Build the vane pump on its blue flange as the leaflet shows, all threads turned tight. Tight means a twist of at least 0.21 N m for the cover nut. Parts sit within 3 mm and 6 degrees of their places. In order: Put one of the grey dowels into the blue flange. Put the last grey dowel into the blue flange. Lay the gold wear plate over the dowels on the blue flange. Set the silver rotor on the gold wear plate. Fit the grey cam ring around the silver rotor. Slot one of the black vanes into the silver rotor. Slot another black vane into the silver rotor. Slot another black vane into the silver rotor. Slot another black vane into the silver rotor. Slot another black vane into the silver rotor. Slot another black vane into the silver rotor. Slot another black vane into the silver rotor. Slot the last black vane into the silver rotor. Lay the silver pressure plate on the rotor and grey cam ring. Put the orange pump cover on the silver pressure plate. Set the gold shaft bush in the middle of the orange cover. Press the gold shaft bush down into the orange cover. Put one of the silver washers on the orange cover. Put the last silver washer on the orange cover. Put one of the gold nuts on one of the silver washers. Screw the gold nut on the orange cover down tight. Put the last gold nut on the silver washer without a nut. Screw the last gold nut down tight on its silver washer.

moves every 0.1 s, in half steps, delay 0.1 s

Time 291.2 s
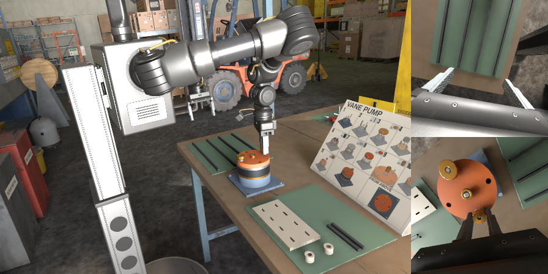C522 R543618493500600500497500600028e558512446 L483612597510597477407500463110e430522647

R498500502500614500500
R498500502500620500500
R498500502502620500500e502512492
R498500502502620500500
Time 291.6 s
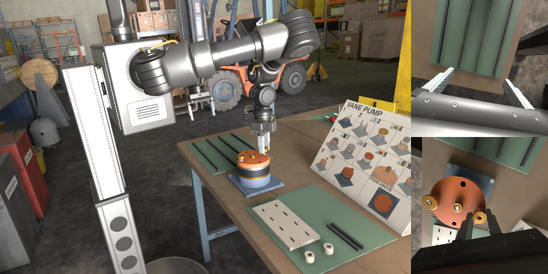C522 R543618493500600500575500566028e558514445 L483612597510597477407500463110e430522647

R498500502502620500500
R498500502502620500500e502510490
R498500502502622500500
R498500502500620500500
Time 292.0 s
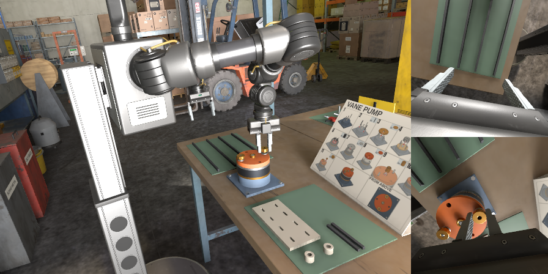C522 R543618493500600500599500488028e559516444 L483612597509597477407500463110e430522647

R498500502500620500500
R498500502502620500500e500506496
R498500502502620500500
R498500502500620500500
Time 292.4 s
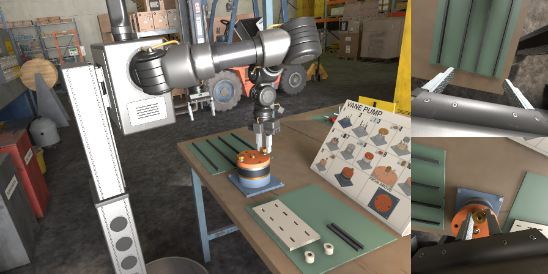C522 R543618493500600500565500424028e559518443 L483612597509597477407500463110e430522647

R498500502500618500500
R498500502500618500500
R498500502500620500500e500512498
R498500502500618500500
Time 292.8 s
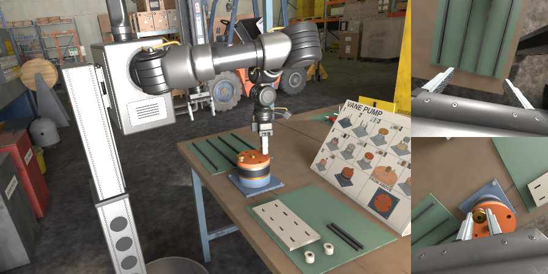C522 R543618493500600500478500402028e559521442 L483612597510597477407500463110e430522647

R498500502500620500500
R498500502500620500500e502508494
R498500502500618500500
R498500502500620500500
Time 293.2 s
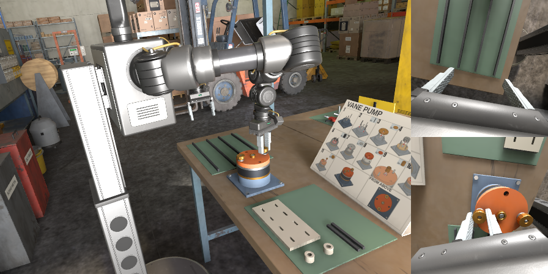C522 R543618493500600500419500442028e559523441 L483612597510597477407500463110e430522647

R498500502500620500500e502508494
R498500502500620500500
R498500502500620500500e500498502
R498500502500618500500e500484506
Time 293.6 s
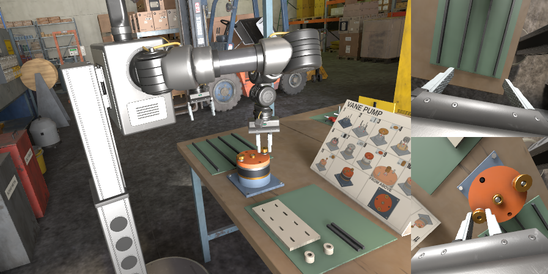C522 R543618493500600500402500522028e559524441 L483612597509597477407500463110e430522647

R498500502500612500500
R498500502500586500500
R498500502500544500500
hold
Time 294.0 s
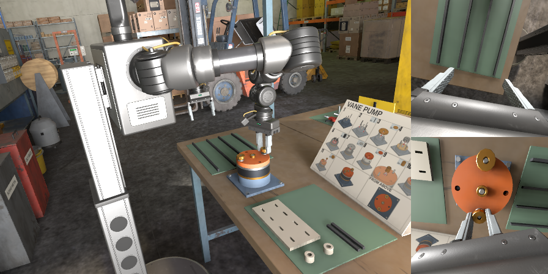C522 R543618493500600500439500579028e559524441 L483612597509597477407500463110e430522647

hold
R498500502500500500512
hold
hold
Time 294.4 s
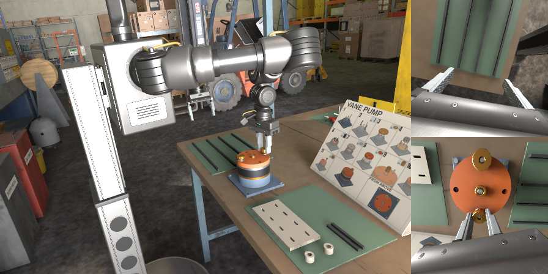C522 R543618493500600500440500580032e559524441 L483612597510597477407500463110e430522647

R500500500
R500500498500492500500
R500500498500458500500
R500500498500420500500e500488502
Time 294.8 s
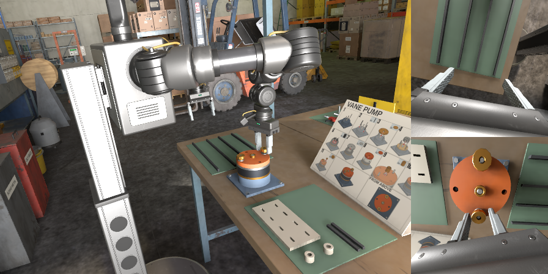C522 R543618493500600500436500577040e559524441 L483612597510597477407500463110e430522647

R500498500500394500500
R500498500500386500500
R500500500500382500500
R500500500500380500500e500486504
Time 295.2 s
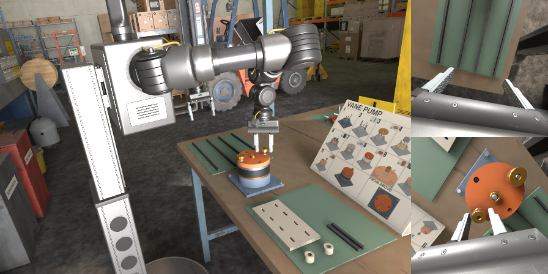C522 R543618493500600500400500504040e559522442 L483612597510597477407500463110e430522647

R500500500500378500500
R500500500500380500500
R500500500500380500500e500486502
R500500500500382500500
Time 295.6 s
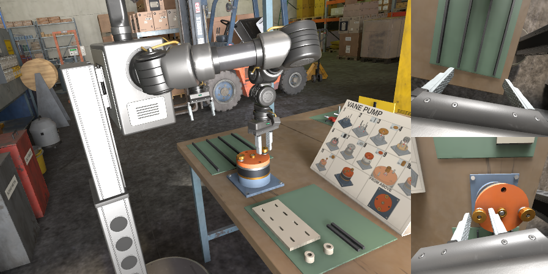C522 R543618493500600500423500436040e559520442 L483612597510597477407500463110e430522647

R500500500500382500500
R500500500500382500500
R500498498500380500500e498486506
R500498498500380500500
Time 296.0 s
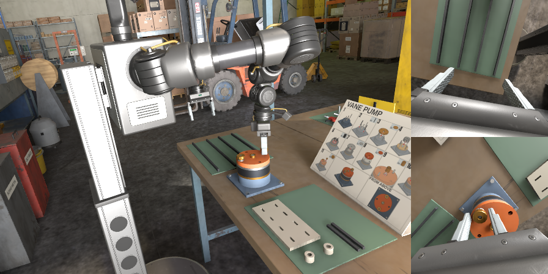C522 R543618493500600500496500400040e559518443 L483612597510597477407500463110e430522647

R500500500500380500500
R500500500502380500500e498488504
R500500500500382500500
R500500500500380500500
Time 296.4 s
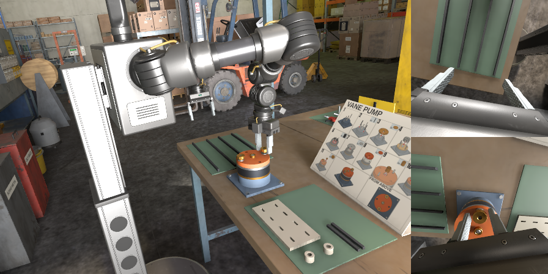C522 R543618493500600500571500430040e558515445 L483612597510597477407500463110e430522647

R500500500500380500500
R500500500500382500500
R498500500500380500500e502506494
R500498500500380500500
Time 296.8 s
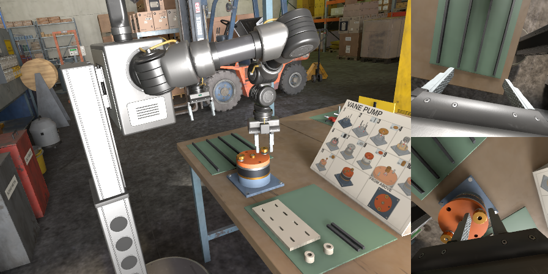C522 R543618493500600500599500517040e558514446 L483612597510597477407500463110e430522647

R500500500500382500500
R500500500500380500500
R500500500500380500500
R500498500500382500500e500504498
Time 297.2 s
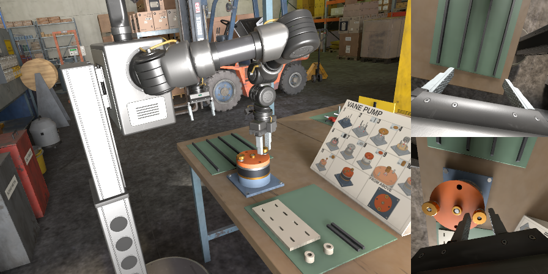C522 R543618493500600500562500578040e558514446 L483612597510597477407500463110e430522647

R500500500500386500500
R500500498500396500500
R500500498500436500500
R498500500500474500500
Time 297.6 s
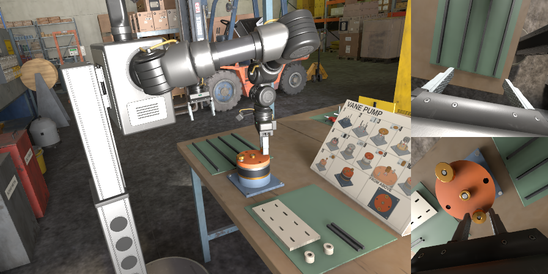C522 R543618493500600500492500600040e558514445 L483612597510597477407500463110e430522647

hold
R500500500500500500460
hold
hold
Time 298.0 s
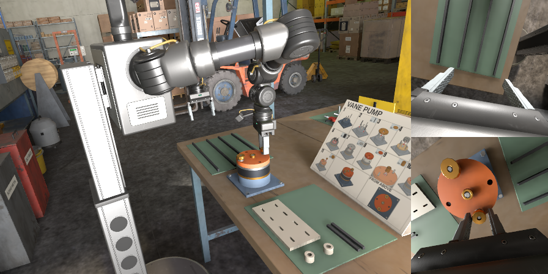C522 R543618493500600500487500599030e558514445 L483612597510597477407500463110e430522647

hold
R500500502500508500500
R500500502500542500500
R500500502500580500500
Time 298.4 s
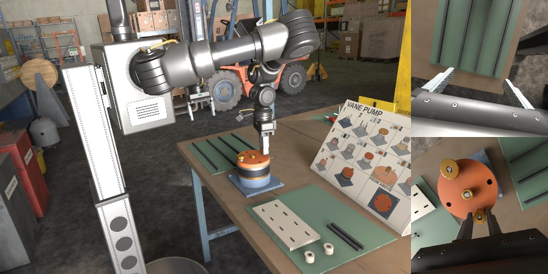C522 R543618493500600500491500600028e558514445 L483612597510597477407500463110e430522647

R500500502500606500500
R500500500500616500500e502508492
R500500500500618500500
R500500500500620500500
